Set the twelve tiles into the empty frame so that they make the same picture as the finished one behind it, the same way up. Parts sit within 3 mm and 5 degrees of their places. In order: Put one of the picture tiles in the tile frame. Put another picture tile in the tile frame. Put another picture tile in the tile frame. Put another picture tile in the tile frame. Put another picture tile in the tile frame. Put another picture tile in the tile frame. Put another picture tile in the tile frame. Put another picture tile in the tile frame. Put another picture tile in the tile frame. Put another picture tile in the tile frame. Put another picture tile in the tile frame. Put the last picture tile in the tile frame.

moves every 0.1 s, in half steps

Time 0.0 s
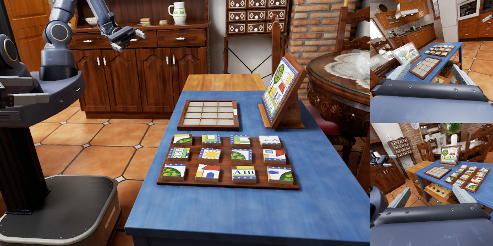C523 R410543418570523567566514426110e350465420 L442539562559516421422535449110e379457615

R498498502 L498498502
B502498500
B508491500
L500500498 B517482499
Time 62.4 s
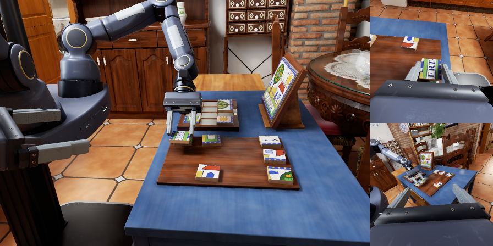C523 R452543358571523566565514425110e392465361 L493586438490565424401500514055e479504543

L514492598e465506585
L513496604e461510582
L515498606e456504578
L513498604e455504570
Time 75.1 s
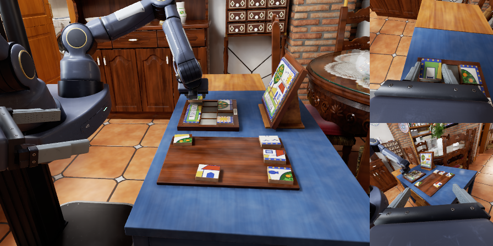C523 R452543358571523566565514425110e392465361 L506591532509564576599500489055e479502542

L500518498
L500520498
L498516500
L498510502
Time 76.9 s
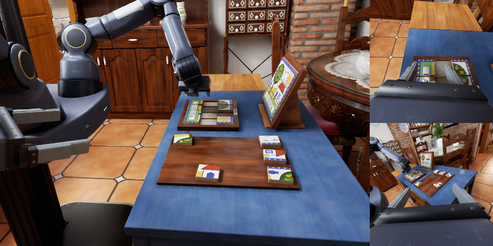C523 R452543358571523566565514425110e392465361 L510587526518564575597500477074e479500538

L543488430502538500500
L546492426502536498500
L548496425502536498500
L550498423502538498500
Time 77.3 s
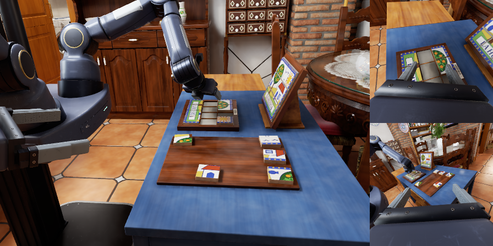C523 R452543358571523566565514425110e392465361 L520585509538562569588500452074e481500528

L548500425502538498500e508510465
L548498423500538498500e508512467
L546498426500536498500
L548498425500538498500
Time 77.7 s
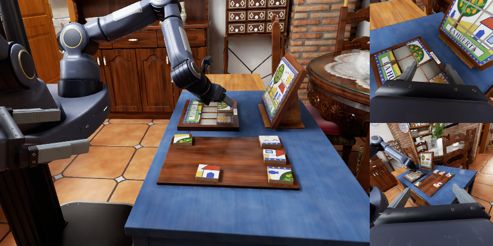C523 R452543358571523566565514425110e392465361 L531585493556561556571500430074e482502520

L546500424500538498500
L546498424500536498500
L546498424500536498500
L546498424500536498500
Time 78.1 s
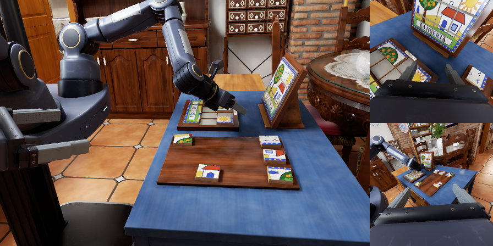C523 R452543358571523566565514425110e392465361 L541585476569560540550501413074e483504514

L548498423500538496500
L546498424500538496500
L546500424500538498500
L546504424498538498500
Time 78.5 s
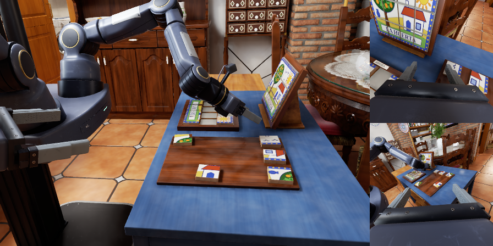C523 R452543358571523566565514425110e392465361 L551585459579559520524501403074e483506508

L541510432498538498500
L536514439498538498500
L527516457498530498500
L517516472500524498500
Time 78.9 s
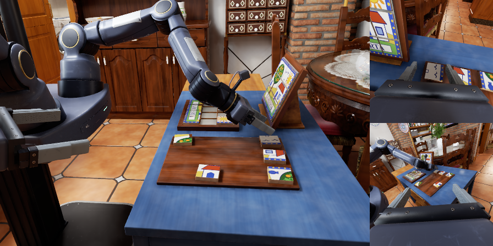C523 R452543358571523566565514425110e392465361 L559588446582558499498500400074e484511506

L508512485500516498500
L503506494
L500504500498502500500
hold
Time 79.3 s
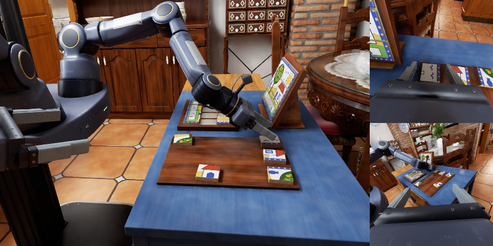C523 R452543358571523566565514425110e392465361 L561590443582557493491500400074e485513506

hold
hold
L498516502
L498532502
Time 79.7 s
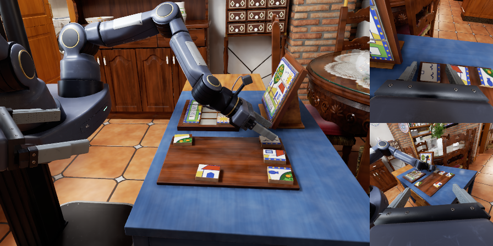C523 R452543358571523566565514425110e392465361 L561592443582557492491500400074e485514506

L498528502
L500514502
hold
hold
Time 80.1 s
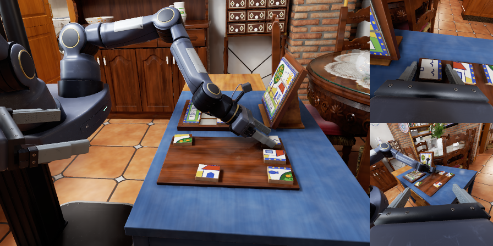C523 R452543358571523566565514425110e392465361 L561596443582557492491500400074e485517505

L498498502500500500472
hold
hold
hold
hold
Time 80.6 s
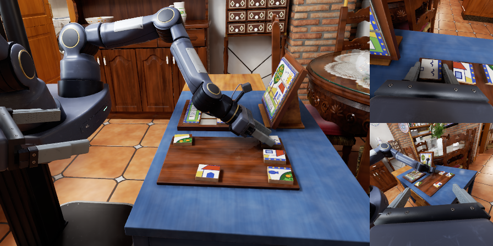C523 R452543358571523566565514425110e392465361 L561596443582557493491500400055e485517505

hold
L498494502500498500500
L498478504500492500500
L498460504500484500500
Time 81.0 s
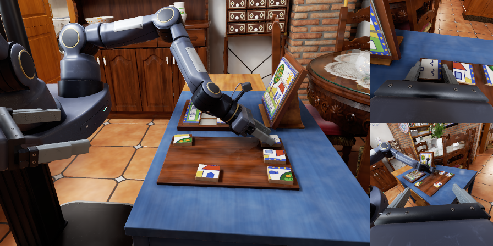C523 R452543358571523566565514425110e392465361 L561595443582557495493500400055e485516505

L495454512500474500500
L490458523500466500500
L482468536500462500500
L477478544500462498500
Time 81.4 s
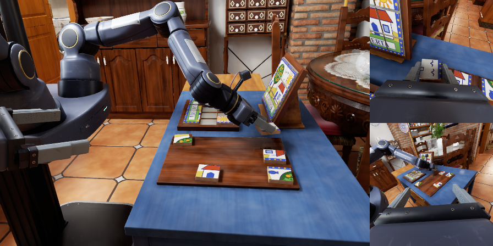C523 R452543358571523566565514425110e392465361 L559587447581557510513500401055e484512501

L475488552500462498500
L472492555500462500500
L470496555500464500500
L470498555500464500500
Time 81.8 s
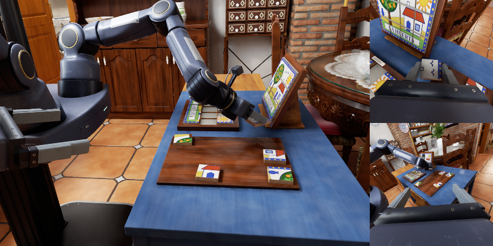C523 R452543358571523566565514425110e392465361 L553585459574557535542500409055e483511501

L472498555500462500500
L472498555500462500500
L470500557500462500500
L470500557500462500500
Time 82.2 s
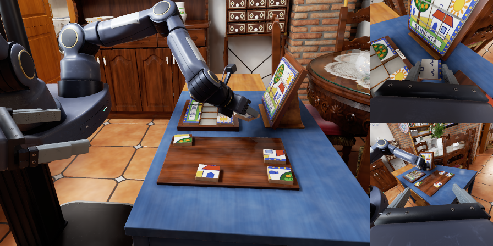C523 R452543358571523566565514425110e392465361 L547585470562557554565500424055e484512501

L470498555500462500500
L472498553500464500500
L472498555500464500500
L472498555500464500500
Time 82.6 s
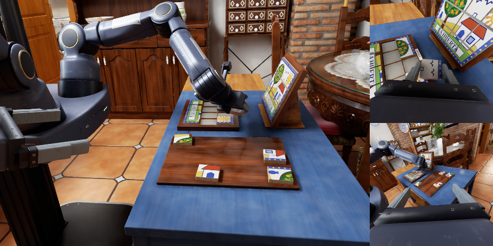C523 R452543358571523566565514425110e392465361 L541585482545557569584500445055e484513503

L470502555500464500500
L470506555500462500500
L473512551500462500500
L476516542500464500500
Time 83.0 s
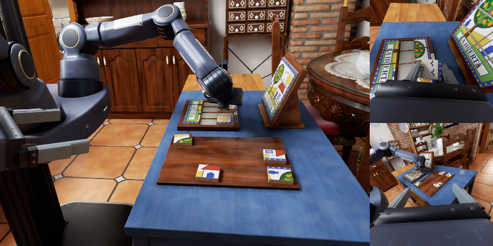C523 R452543358571523566565514425110e392465361 L536586493525557578595500470055e485516506

L480520534500468500500e501516494
L488518523500476500500
L493512511500486500500
L495508508500494500500
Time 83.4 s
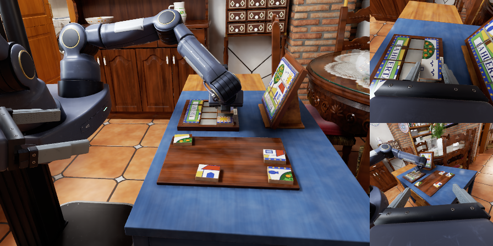C523 R452543358571523566565514425110e392465361 L533590498509557582599500488055e486519505

L498504504
hold
hold
hold
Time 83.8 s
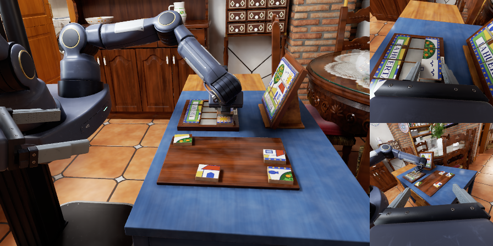C523 R452543358571523566565514425110e392465361 L533591499509557582599500489055e486520505

L500508500
L500518500
L500520502
L500514502
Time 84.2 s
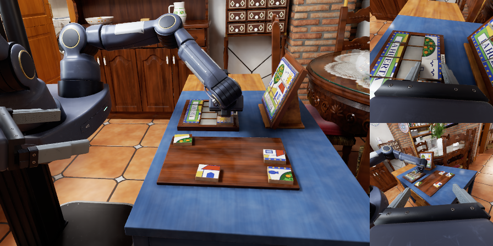C523 R452543358571523566565514425110e392465361 L533595498509557582599500489055e486522505

L500508502
L500508502500502500510
L500508502500502500507
hold
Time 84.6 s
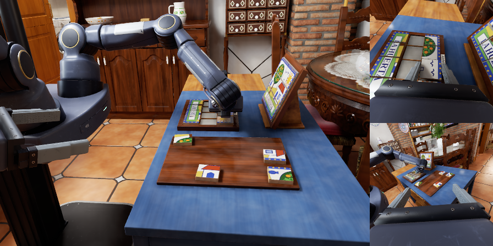C523 R452543358571523566565514425110e392465361 L533595498510556582599499488055e486522504

L500508502498500502500
hold
hold
hold
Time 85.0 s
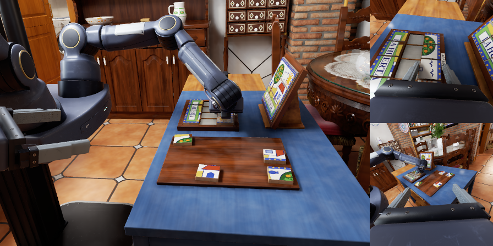C523 R452543358571523566565514425110e392465361 L533596499510557582599500488062e486523504

hold
L498498500
hold
hold
L498480502
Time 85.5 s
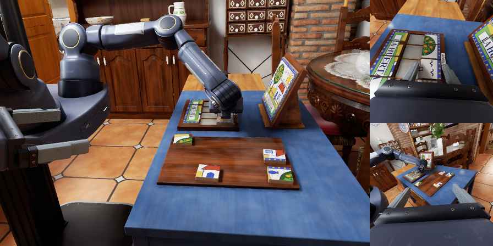C523 R452543358571523566565514425110e392465361 L533596498509557582599500488062e486523504

L500462500500502500512
L503454490500510500500
L506462477500520500500
L514468461500528500500
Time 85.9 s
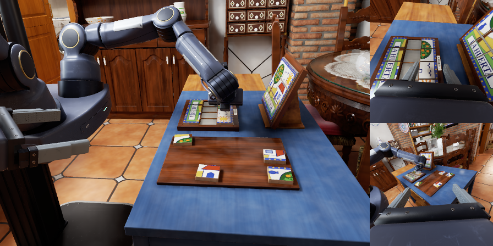C523 R452543358571523566565514425110e392465361 L534587495518557580598500478070e485517505

L517480450500534500500
L520488440500538500500
L521494436500540500500
L523496434500540500500
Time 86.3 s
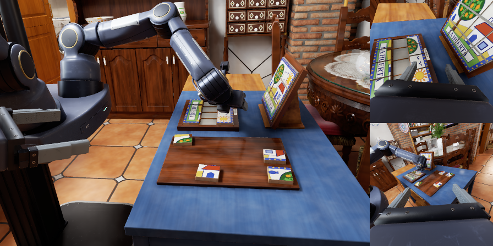C523 R452543358571523566565514425110e392465361 L539585481539557572588501452074e484513500

L523498434500540500500
L521498434498538500500
L521498432498540500500
L521500436500538498500
